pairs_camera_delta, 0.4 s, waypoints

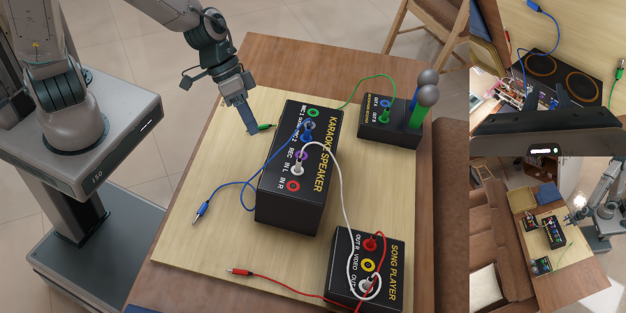R 38 -66 917, 43 84 34, -1 -37 93, 34. Base. Camera 845, 0 -63 -77

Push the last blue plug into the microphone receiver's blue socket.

position x=-43 y=+51 z=+10 rotation rx=-4.9 ry=-30.9 rz=+6.3 | base forward=+0 left=+0 turn_left=+0.0
